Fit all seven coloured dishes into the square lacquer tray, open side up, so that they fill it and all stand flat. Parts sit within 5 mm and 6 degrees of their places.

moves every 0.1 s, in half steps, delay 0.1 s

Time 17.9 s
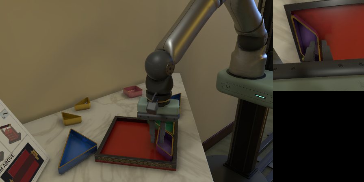C523 R511600400500600500402500518015e566492451

R472454512496512501500
R445454524491522502509
R417466537489532503500
R401482542486540505500e468510523
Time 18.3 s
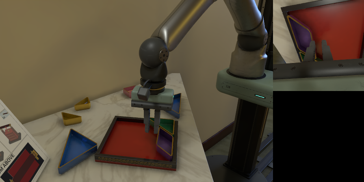C523 R504592403498600497404499526023e566489455

R392494546486544507500
R390498547485544509500
R389500551485544509500
R391500552487544511500
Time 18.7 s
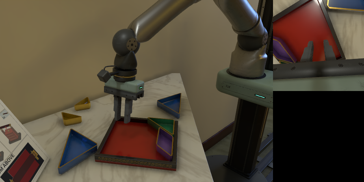C523 R481589412491599488417499556024e557493460

R391500550489542512500
R389500549488542514500
R389508551490544514500
R396512549490542514500
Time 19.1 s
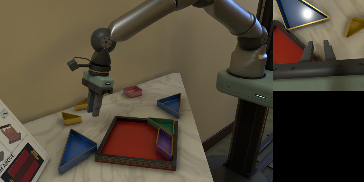C523 R457589423479596484439500580024e548501465

R414522539493534513500
R437530530496524509500
R465530516499514506500
R484524506499506504500
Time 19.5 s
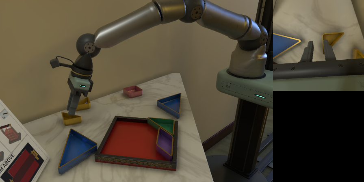C523 R438594432467593486462500593024e540514467

R496512501500502502500
hold
hold
hold
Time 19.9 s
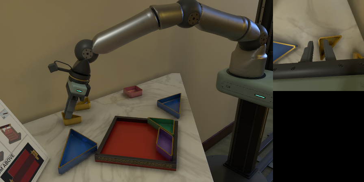C523 R436597433465593487465500594024e539517467

R506500501500498500500
R509502504500496500500
R509502504500496500500
R507504504500496500500
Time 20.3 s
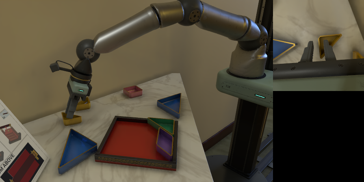C523 R437597433465593486463500593024e539515467

R505510503
R501516502
R500518500
R500514500
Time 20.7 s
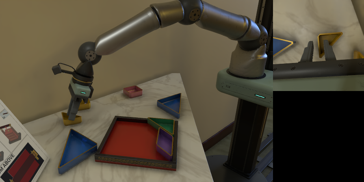C523 R438600434465593486462500593024e539514468

R500508500
R500506500
hold
R500500500500500500476
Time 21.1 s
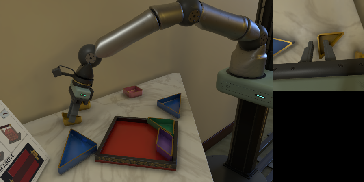C523 R438601434465593486462500593024e539516467

R500500500
hold
hold
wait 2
R500486500
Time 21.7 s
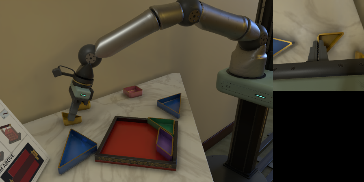C523 R438601434465593486462500593002e539516468

R502468500
R506446499
R515432497500498500500
R549440491500494500500
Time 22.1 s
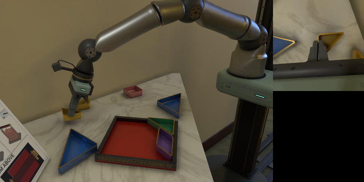C523 R438595434465593485462500593002e541512468

R585460488500490500500
R603478484502488499500
R605492484502488499500e564426493
R605500484500488498500e563436497
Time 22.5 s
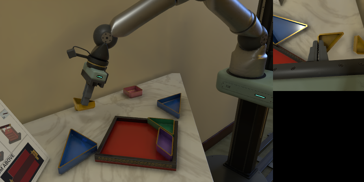C523 R454585432466593483456500590002e552493468

R607500485500488498500
R605504484500488498500
R601508483500488500500
R583512487500490500500
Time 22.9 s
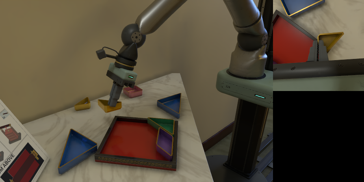C523 R478585428468593480448500585002e565480468

R564516491500492498500
R540518495
R521516497
R509510498
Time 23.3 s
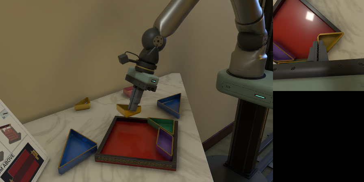C523 R492589427469593479443500582002e571475469

hold
hold
R498508500
R498518501502498500500
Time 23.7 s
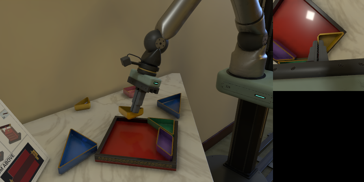C523 R493590426470593479443500582002e571475469

R500520502
R500518500
R500520500
R500522502
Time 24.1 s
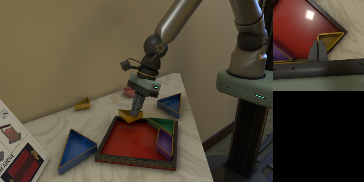C523 R493594427470593479443500582002e569477468

R501518502
R501516502
R500514502
R500510502
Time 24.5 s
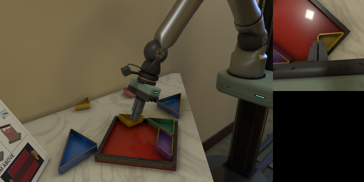C523 R493598427470593479442500582002e567479467

R500504500
hold
hold
R500502500500500500513
hold
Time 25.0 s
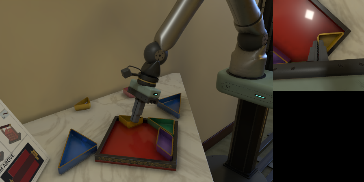C523 R493599427469593479443499582002e566479467

hold
hold
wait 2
R500486498
R501470504
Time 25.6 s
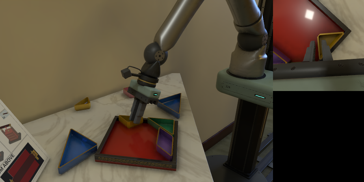C523 R493600427469593479443499582015e566479467

R501460529503502497500
R502460560506504491509
R503470587507504487500
R503484606508504483500
